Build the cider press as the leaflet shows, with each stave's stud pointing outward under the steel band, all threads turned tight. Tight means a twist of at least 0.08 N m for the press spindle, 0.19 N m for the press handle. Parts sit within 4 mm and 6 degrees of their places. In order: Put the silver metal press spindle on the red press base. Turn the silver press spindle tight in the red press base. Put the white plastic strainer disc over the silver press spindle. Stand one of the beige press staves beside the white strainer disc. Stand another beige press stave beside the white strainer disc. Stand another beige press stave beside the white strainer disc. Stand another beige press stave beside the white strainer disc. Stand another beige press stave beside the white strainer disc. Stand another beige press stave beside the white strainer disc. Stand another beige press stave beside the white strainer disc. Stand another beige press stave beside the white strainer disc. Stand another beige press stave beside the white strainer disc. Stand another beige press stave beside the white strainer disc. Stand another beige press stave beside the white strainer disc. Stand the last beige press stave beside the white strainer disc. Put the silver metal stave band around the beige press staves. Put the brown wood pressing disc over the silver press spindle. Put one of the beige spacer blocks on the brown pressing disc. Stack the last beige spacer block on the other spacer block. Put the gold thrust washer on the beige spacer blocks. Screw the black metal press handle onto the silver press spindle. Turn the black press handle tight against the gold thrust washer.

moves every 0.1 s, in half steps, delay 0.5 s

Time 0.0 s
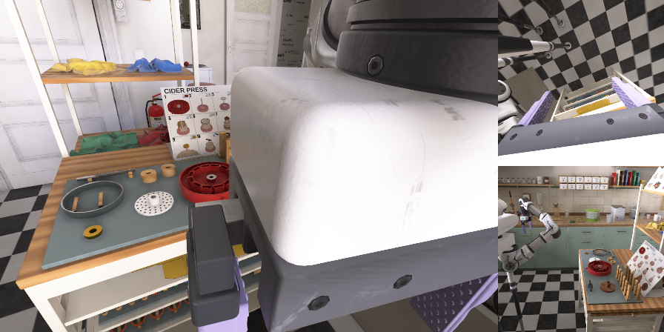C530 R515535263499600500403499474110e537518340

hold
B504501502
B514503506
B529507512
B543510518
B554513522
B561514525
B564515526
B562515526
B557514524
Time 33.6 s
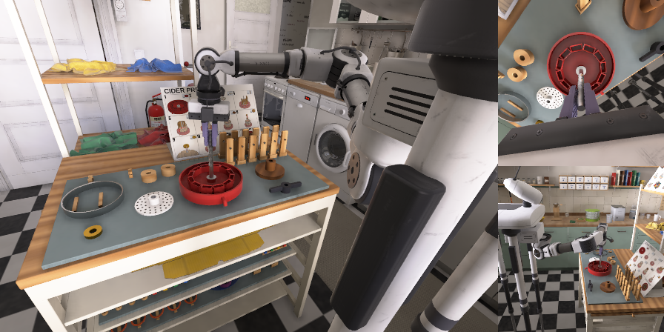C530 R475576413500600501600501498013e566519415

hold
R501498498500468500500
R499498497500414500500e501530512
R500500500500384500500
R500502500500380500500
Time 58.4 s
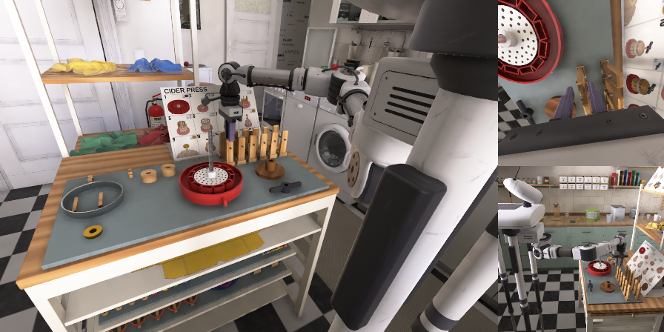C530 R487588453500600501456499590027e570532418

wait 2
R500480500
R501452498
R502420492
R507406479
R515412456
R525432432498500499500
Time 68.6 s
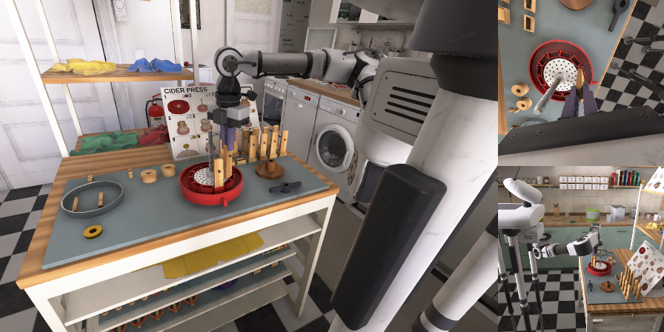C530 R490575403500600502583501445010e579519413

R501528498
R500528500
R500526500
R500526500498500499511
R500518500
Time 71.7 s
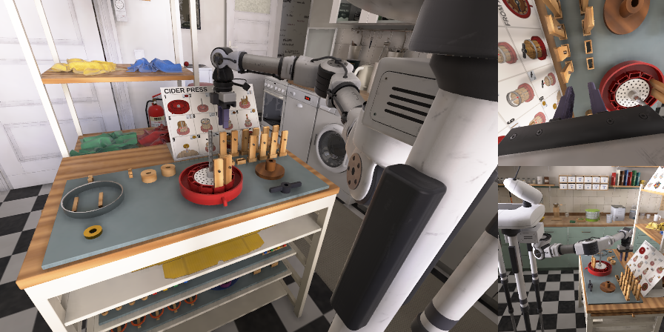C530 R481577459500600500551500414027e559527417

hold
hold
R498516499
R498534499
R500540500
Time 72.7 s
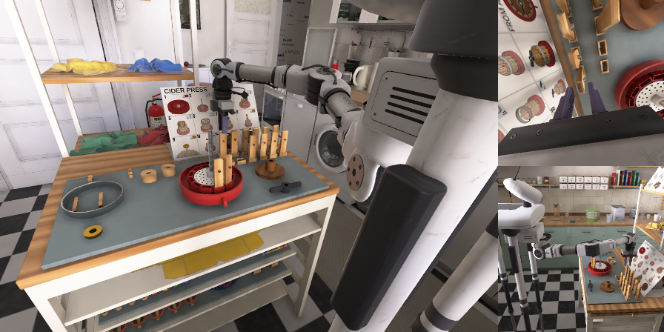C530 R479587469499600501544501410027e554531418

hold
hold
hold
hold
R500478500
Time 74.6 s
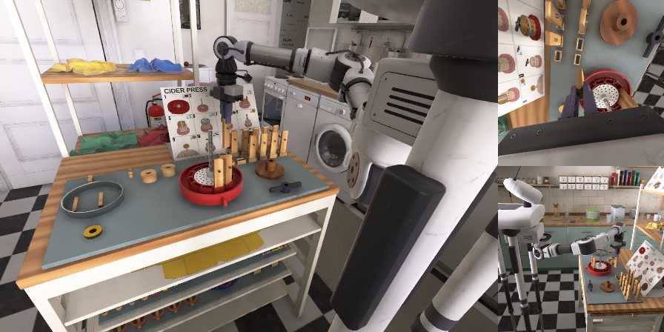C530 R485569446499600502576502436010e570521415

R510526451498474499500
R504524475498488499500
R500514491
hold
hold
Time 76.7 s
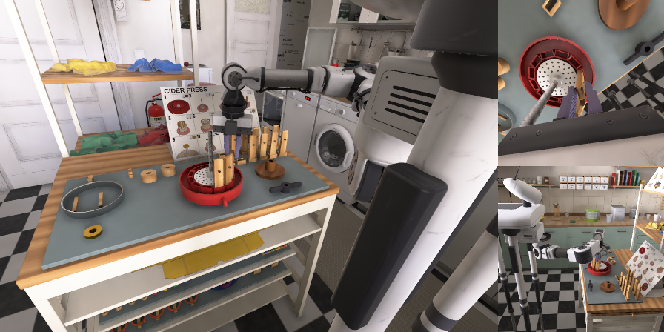C530 R492584411499600500600501493021e582529415

R503448506500502500500
R509428530500516500500
R516430556500530500503
R527458582500546500500
R533494599500556500500
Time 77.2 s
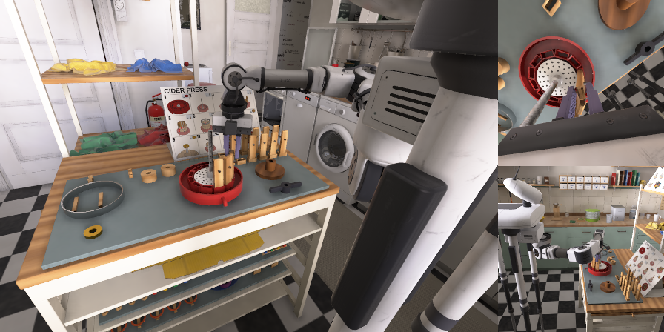C530 R492584411499600500600501493021e582529415

R536518607501560498500e517510498
R536526607501560498500
R535528605500560500500
R534528606502562501503
R533526604503560499500
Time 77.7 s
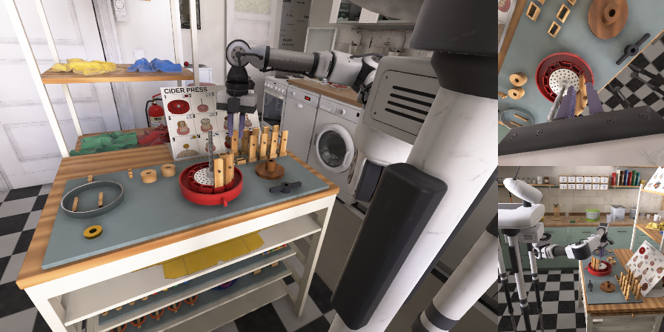C530 R495570421499600500597501475021e585522413

R530526597503554499500
R523530576501542498500
R515534549500528500500
R507528522502514501500
R502516508
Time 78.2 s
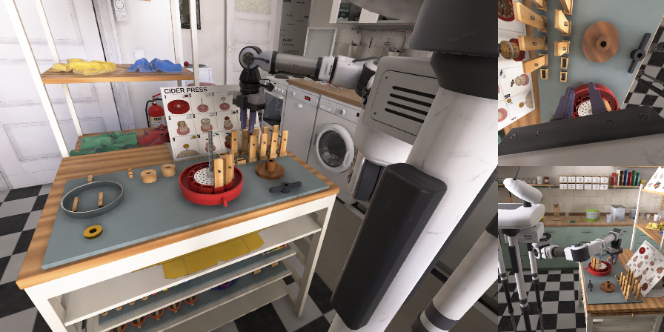C530 R504576448499600500571501429027e587525413

hold
hold
hold
R499516497
R499532497500498500500
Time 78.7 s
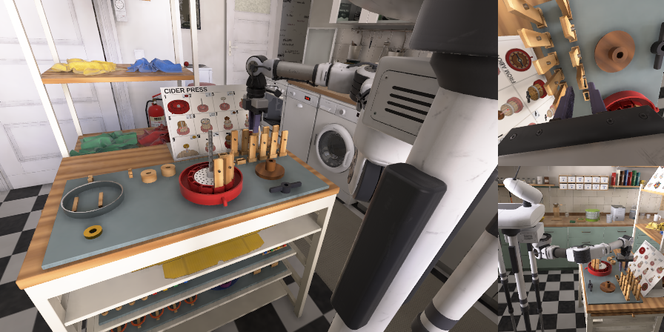C530 R510582464499600500545500411027e585528414

R501540498
R500534500500498500473
R500520500
R500510500
hold
hold
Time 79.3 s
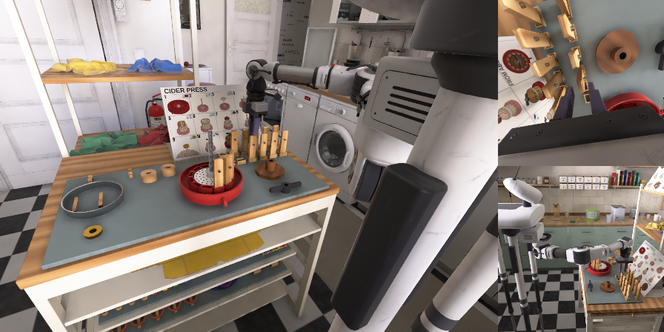C530 R510586464499600501544502410027e585530414

hold
hold
hold
R500480500
R498452499498498499500
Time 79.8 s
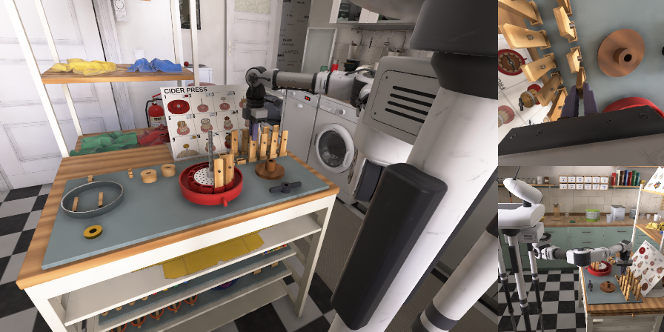C530 R510591464499600501545502411010e586532415

R494422490500488500500
R489408474500474500500
R482418454500454500500
R473438436500436500500e498480495
R469466427500426500500e501496498
R468486424498424499500
R468500424498424499500
R468504424500424500500
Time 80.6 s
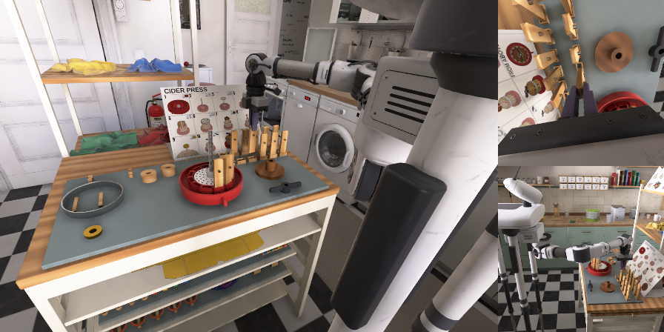C530 R509578462499600501553502415010e585525413

R468506424500424500500
R466506423498424499500
R466508423498424499500
R469508427500426500500
R475516441499440502500
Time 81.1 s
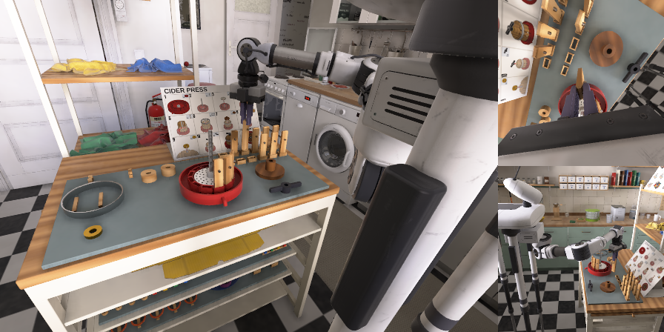C530 R502569446499600501589501455010e585523413

R481524458499458502500
R491522479498478499500
R498514492
R501506498500500500500e501512503
hold
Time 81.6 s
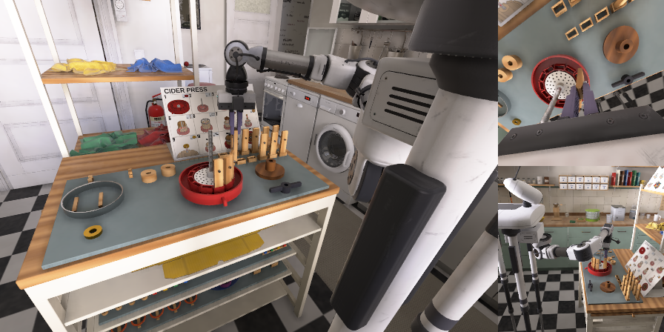C530 R494571427500600501598500520010e582526414

hold
hold
R500510500
R500522500
R500528500
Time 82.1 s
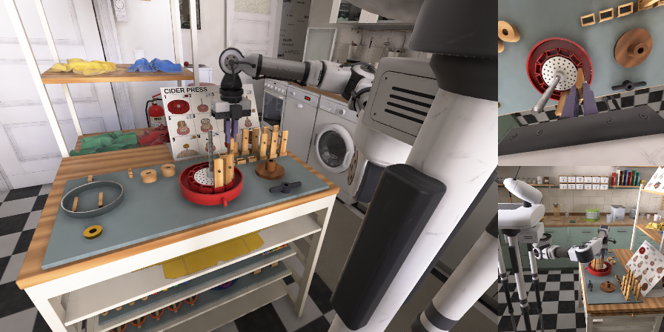C530 R491576419500600501589500545010e580529416

R500528500
R500528500
R500526500500500500511
R500516500
hold
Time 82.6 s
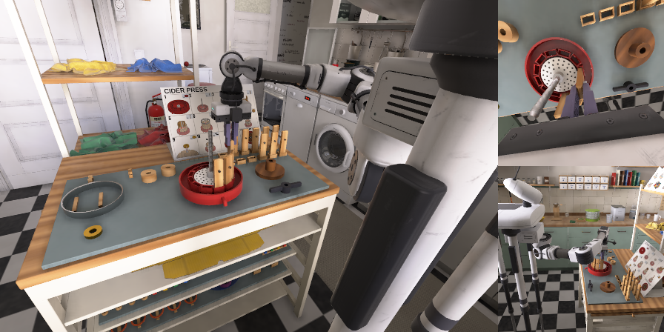C530 R491578419500600501590500545010e580530416

hold
hold
hold
R500478500
R500454504500504500500
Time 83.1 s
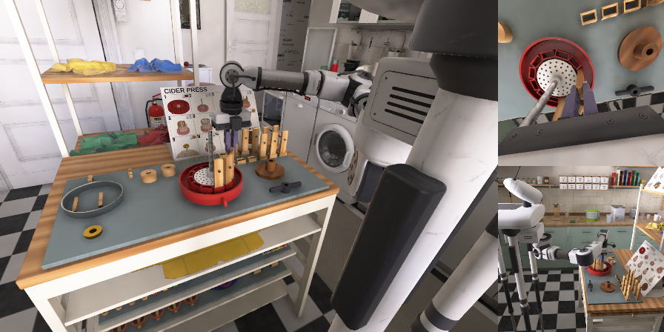C530 R491584420499600501590500545017e580533416

R500432525500520500500
R500428547500538500503
R499452570500556500500
R499484583500568500500
R499510590500574500500
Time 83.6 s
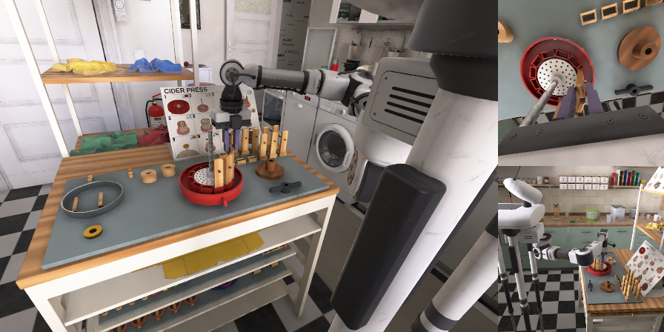C530 R491581419499600501590500544021e580533416

R501518591500574500500
R501522591500574500500
R501524591502576501500
R499524590502576501500
R499524590502574501503
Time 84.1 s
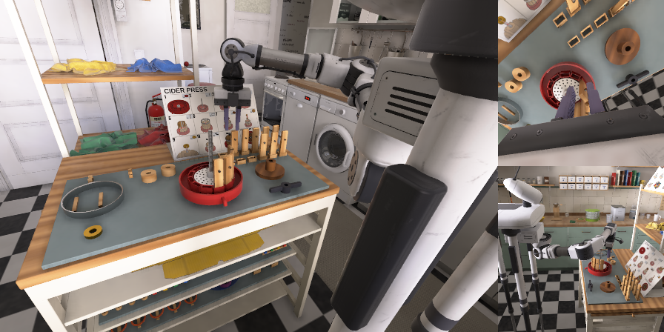C530 R491570432500600501600500510023e578525415

R499522590500574500500
R500524586501570498500
R499528565501554498500
R500532543503536499500
R500526521502518501500
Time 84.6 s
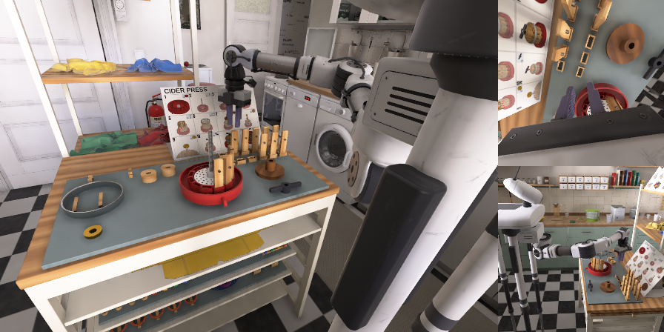C530 R491575457499600500581501441024e572526416

R500516509
hold
R500502500
hold
hold
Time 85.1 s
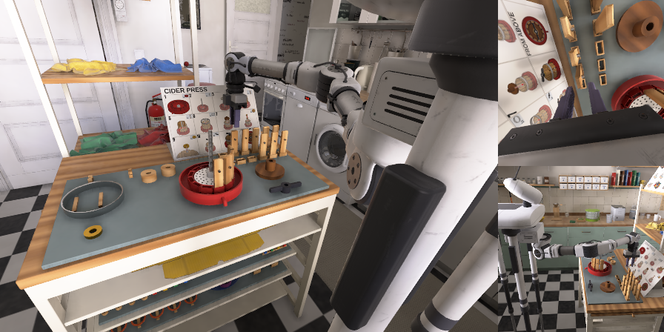C530 R491581473499600500547501412027e562530418

hold
R500516500
R500532500
R501540498
R500532500500498500473
R500520500
R500510500500500500500
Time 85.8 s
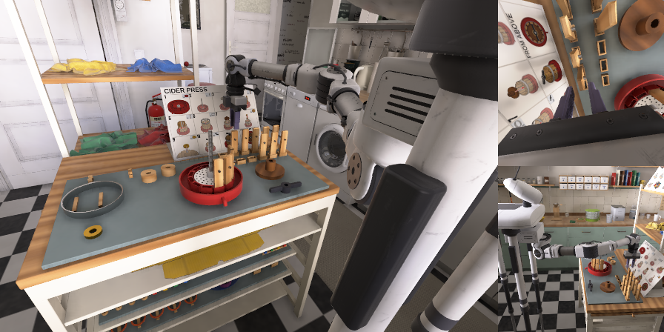C530 R491583474499600501544501410027e562531418

hold
R500502500
hold
hold
hold
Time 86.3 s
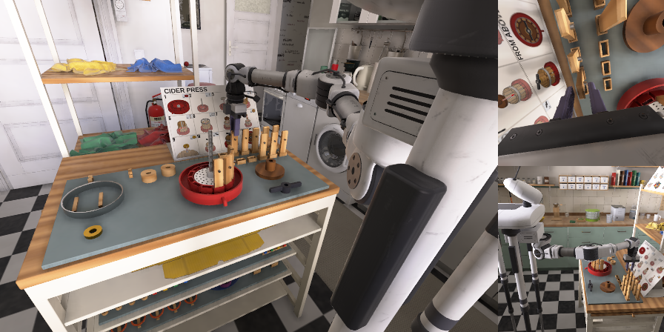C530 R491591474499600501545501411027e562534419

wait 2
R500476500
R499450497500496500500
R498420487500484500500
R496408473500468500500e506464492
R495416459500448500500
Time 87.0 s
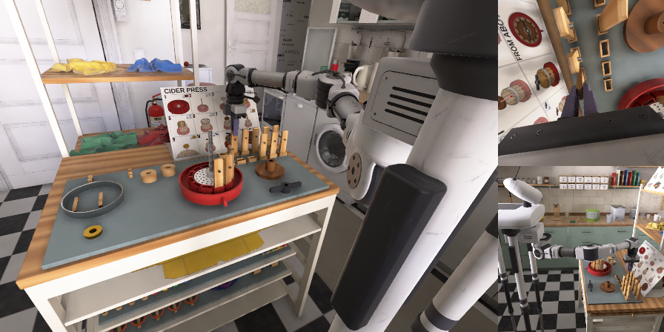C530 R491591474499600501545501411010e562534419

R494438447500432500500
R493462440500424500500
R493476440500424500500
R492486439498424499500
R492492439498424499500
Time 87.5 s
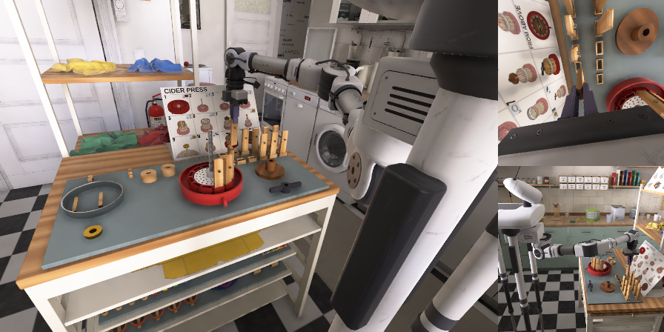C530 R490577472499600501554501416010e563528418

R491496436498422499500
R493498437500422500500
R493498437500424500500
R492500439500424500500
R492500439498424499500
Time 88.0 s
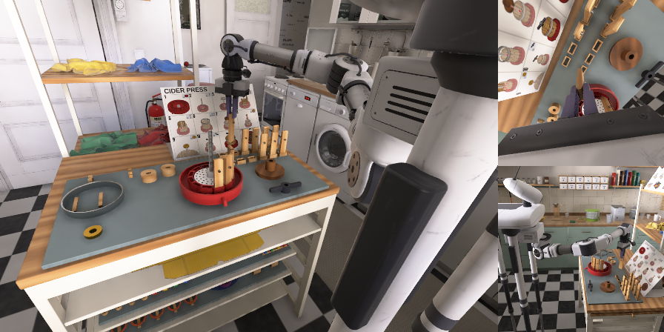C530 R488567456499600501596501471010e568524416

R492502439498422499500
R493508437498424499500e504522505
R493518442500428500500
R496534457500448500500
R497544476500470500500
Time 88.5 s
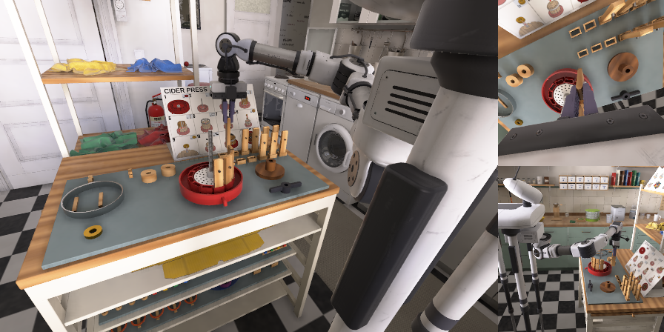C530 R486567440499600502593500537010e572525416

R500536491498488499500
R501520498
hold
hold
hold
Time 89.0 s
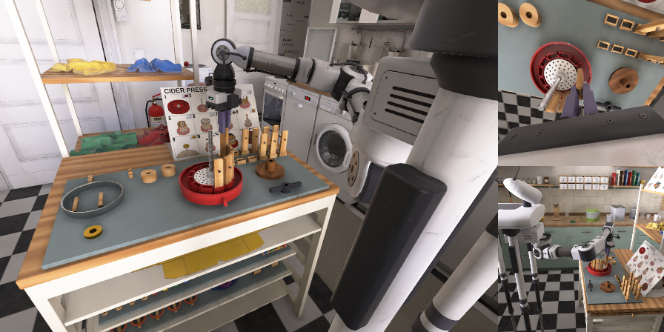C530 R485571427500600501560499580010e573529417

R500510500
R500522500
R500528500
R500528500
R500528500
R500526500500500500511
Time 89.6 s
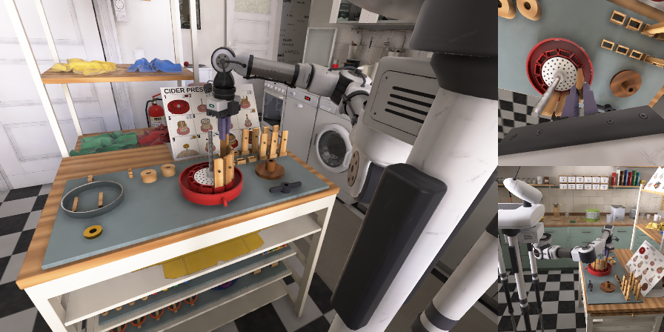C530 R485576426500600501555499583010e573532418

R500516500
hold
hold
hold
hold
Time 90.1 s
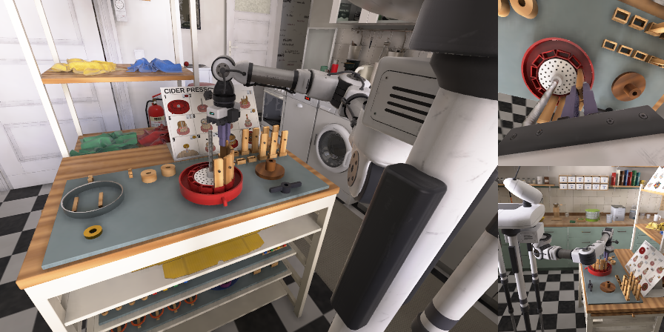C530 R485582426500600501555499583010e574535418

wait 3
R500476500
R500452504500504500500
R507444524501526503500
R514456546499550502500
R521480563500570500500
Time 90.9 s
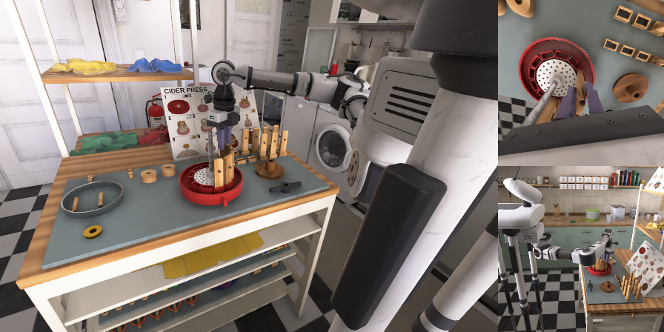C530 R485584426500600501555499583021e574536418

R521498570500578500503
R524510574500582500500
R524510574500582500500
R524510574500582500500e500502500
R522510573500582500504e497504501
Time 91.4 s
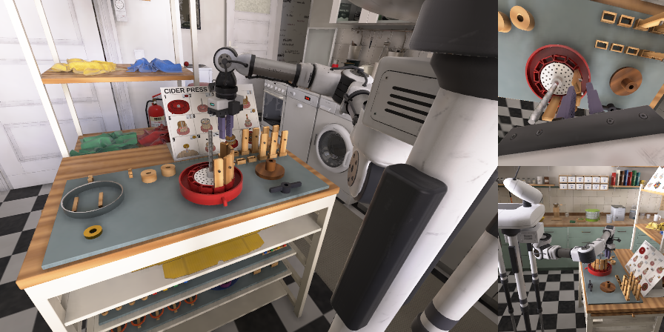C530 R486576429499600501564500576021e575531417

R522510573500582500500e492504502
R522508573501582498500
R525510572501582498500
R524508574503582499500
R522510573502582501500
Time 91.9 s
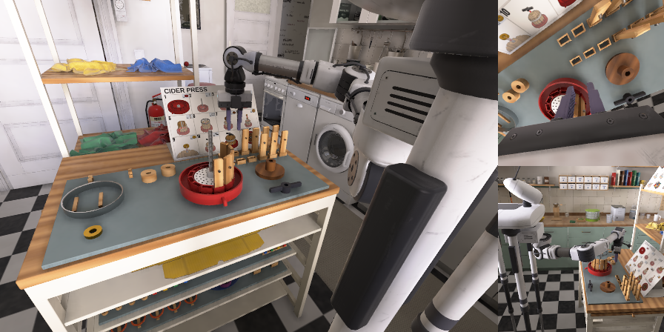C530 R492576449499600500599501511024e576529417

R521510570502578501503
R517520557500564500500
R512526541500546500500
R508524520500524500500
R503514506
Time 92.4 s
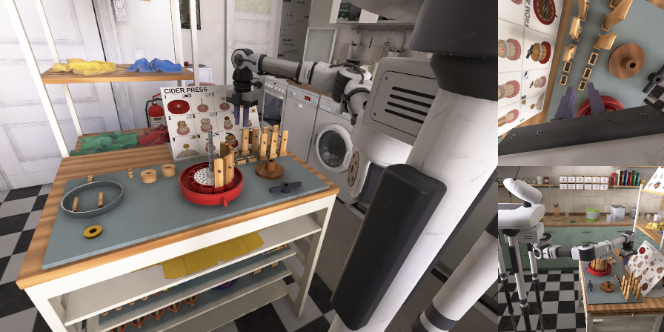C530 R498578467499600500582501442025e572530417

hold
hold
hold
hold
hold
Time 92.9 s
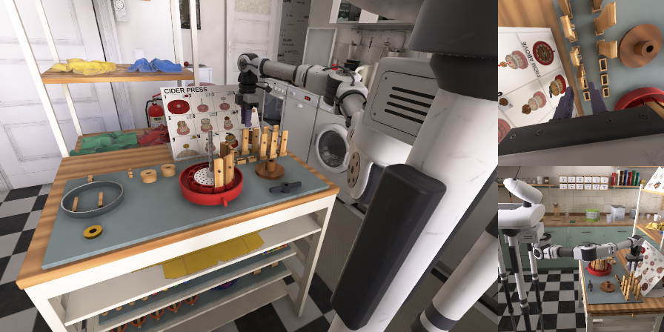C530 R502582480499600500545501410028e568532418

R500516500
R500532500503500499500
R500540500
R500530500500500500472
R500520500
R500512500
hold
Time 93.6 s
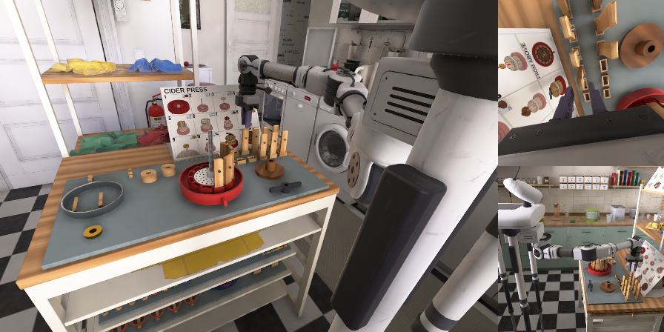C530 R502584480499600501545501411028e568533418

hold
hold
hold
hold
R500474500
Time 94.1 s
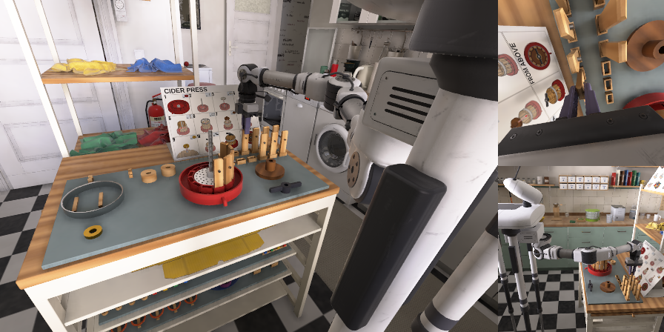C530 R502591480499600501544501410014e569536419

R498446499500496500500
R488412493500484500500
R479402484501468498500
R465414472501448498500
R456442463500430500500
R448472457500420500500
R449492455500418500500
R452502454500418500500
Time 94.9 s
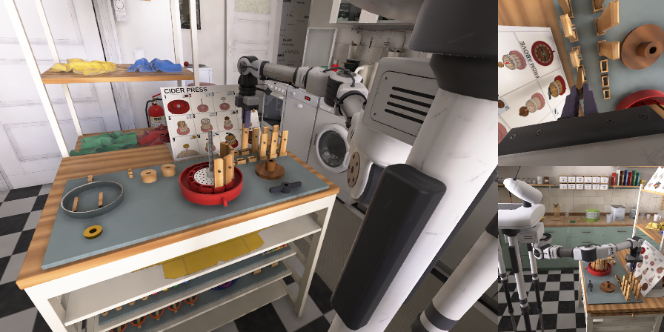C530 R502581479499600501548501412010e568531418

R457504452498418499500
R464504449498418499500
R469504447500418500500
R473504445500418500500e503514504
R476504442500418500500
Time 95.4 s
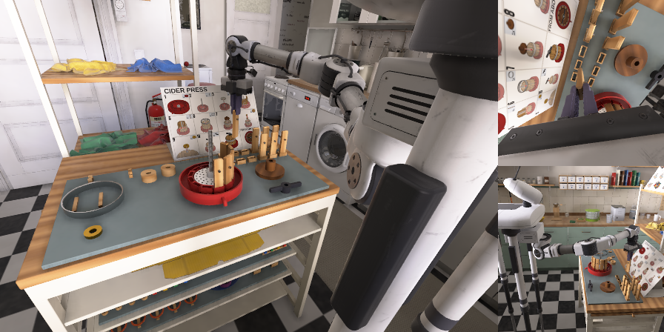C530 R491568470499600502589501454010e563525417

R480506440498418499500
R484504437498418499500
R486504436498418499500
R491504436499418502500
R492504434499418502500
